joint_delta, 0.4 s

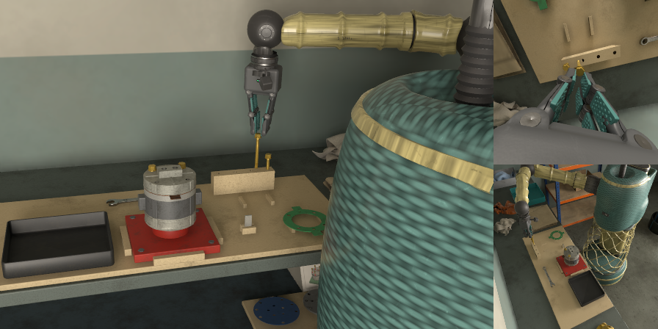R joints 113 59 72 107 101 88 -77, 712 -331 171, 1 1 -100, 84 54 1, 12. Torso joints 552. Base. Camera -247 658 642, 66 -65 -38, -69 -72 3

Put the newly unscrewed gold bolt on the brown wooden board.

R498495499497500497502495 B500500500
